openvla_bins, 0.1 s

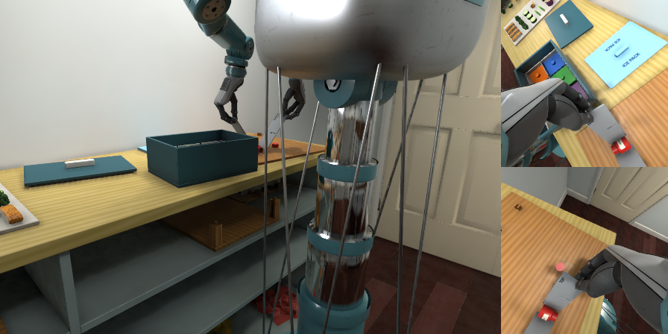R 126 -193 1181, -53 84 8, 72 40 57, 0, tips 15 41 124, 24 51 126, 6 53 125. L -58 -161 1053, 28 72 64, 68 -62 40, 0, tips 15 -40 124, 24 -51 125, 6 -53 124. Base. Camera 1068, 2 -96 -27

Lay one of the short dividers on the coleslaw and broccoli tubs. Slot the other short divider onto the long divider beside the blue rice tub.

130 124 129 128 129 127 1 128 128 128 128 128 128 128 128 128 126 125 125 128 128 128 0 128 128 128 128 128 128 128 128 128 128 128 128
